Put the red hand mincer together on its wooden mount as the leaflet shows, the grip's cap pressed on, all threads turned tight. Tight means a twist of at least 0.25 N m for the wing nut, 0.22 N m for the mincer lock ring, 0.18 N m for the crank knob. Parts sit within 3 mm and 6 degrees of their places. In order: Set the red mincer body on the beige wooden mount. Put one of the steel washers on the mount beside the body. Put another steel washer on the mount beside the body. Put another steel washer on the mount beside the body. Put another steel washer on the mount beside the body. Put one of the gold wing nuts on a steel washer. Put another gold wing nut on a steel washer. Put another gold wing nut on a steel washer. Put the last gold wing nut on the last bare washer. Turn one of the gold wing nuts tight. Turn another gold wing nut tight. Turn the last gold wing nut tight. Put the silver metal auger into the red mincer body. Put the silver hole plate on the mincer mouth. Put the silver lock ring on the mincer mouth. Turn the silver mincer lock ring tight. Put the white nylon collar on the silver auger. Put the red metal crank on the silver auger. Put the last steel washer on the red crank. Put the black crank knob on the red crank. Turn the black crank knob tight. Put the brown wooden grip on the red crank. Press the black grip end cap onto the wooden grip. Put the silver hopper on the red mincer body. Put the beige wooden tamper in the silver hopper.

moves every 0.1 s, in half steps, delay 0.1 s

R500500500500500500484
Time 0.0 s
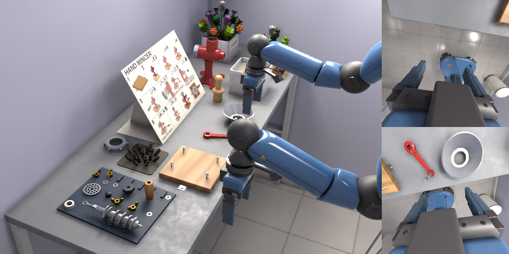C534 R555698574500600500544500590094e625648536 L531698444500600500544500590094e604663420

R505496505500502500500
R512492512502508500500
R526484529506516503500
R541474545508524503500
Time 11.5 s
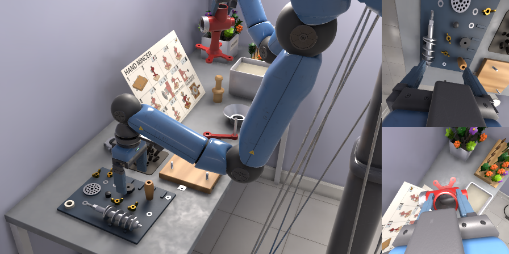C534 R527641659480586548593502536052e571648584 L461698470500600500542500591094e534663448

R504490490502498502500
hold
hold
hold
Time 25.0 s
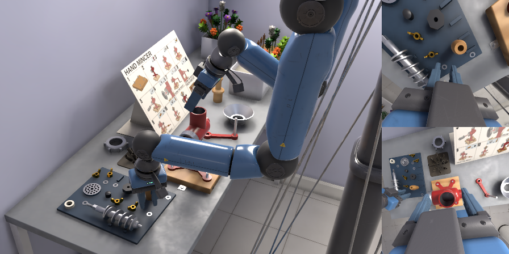C534 R503665523460590517541501591078e592654535 L471719468496599514595500532026e552654442

L500532500
L500524500
L500514500
L500508500
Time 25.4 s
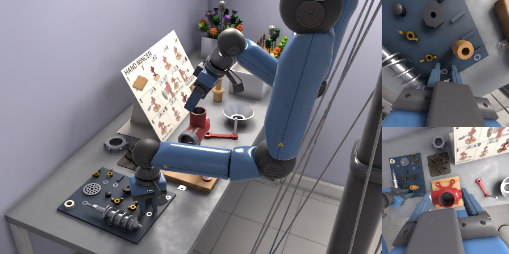C534 R503665523460590517541501591078e592654535 L471725468496599513595500532026e551654442

L500504500
hold
hold
L500502500500500500475
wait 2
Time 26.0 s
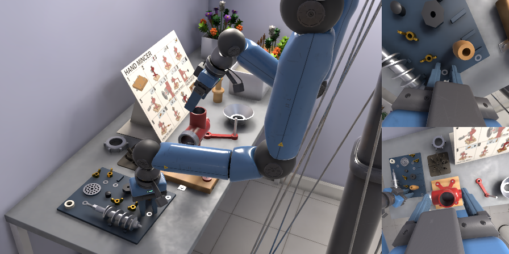C534 R503665523460590517541501591078e592654535 L471725468496599513595500532025e550654442

hold
hold
hold
hold
hold
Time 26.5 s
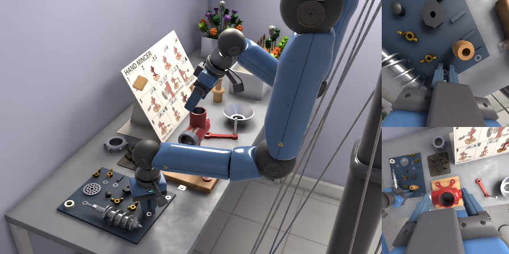C534 R503665523460590517541501591078e592654535 L471725468496599513595500532014e550654442

R503492509503500505500 L500488500
R505484521506500511500 L502472500
R509474534509502520500 L510448504500504500500
R511466544512502526500 L519430509500514498500
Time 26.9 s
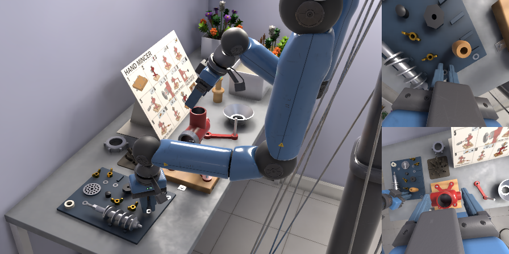C534 R504662527452585521541501591078e596654537 L472719469496599513595500530014e552654442

R512468538510500524500 L535426524503532496500
R510478528508500515500 L546432538505550495500
R503488517507502509500 L541448547505558493500
R499494508 L526464551505560493500
